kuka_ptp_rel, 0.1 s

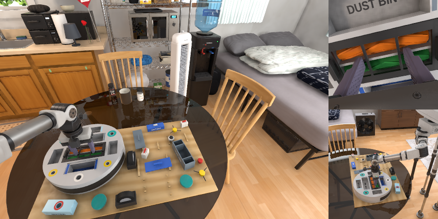R joints -57 105 108 90 75 72 -18, 780 140 89, 1 -1 -100, -18 -98 1, 63. Torso joints 590. Base. Camera 250 -32 655, 73 -30 -61, -37 -93 0

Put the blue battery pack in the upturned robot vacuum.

PTP_REL {A1 0.42, A2 0.47, A3 -0.65, A4 -0.10, A5 -0.51, A6 0.73, A7 1.14}
